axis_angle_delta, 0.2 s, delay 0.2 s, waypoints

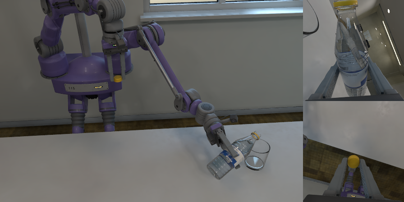R 472 209 305, 0 0 -100, 23 -97 0, 31. L 721 589 108, 97 21 -11, 17 -32 93, 58. Camera 1373 280 768, -84 5 -54, 7 100 -2

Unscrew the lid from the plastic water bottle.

right position: 0.0 0.0 -0.1; gripper: 2.4
left position: -0.1 0.0 0.0; rotation: 0.78 -0.59 0.21 0.3; gripper: 5.5
